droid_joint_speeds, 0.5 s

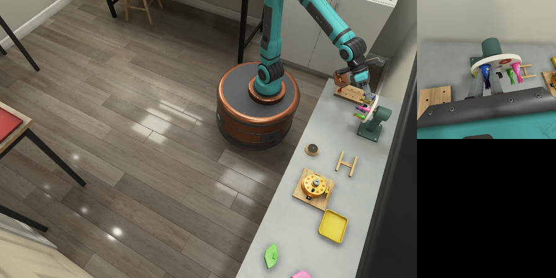R joints 31 -14 120 7 26 137, 579 -302 968, 66 -34 -67, -5 -91 40, 15. Base. Camera 331 -1342 1952, -26 46 -85, 89 45 -3

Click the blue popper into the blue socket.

[-0.01, 0.02, -0.01, -0.02, 0.00, 0.02, 1.00, -0.001, 0.000, -0.001]
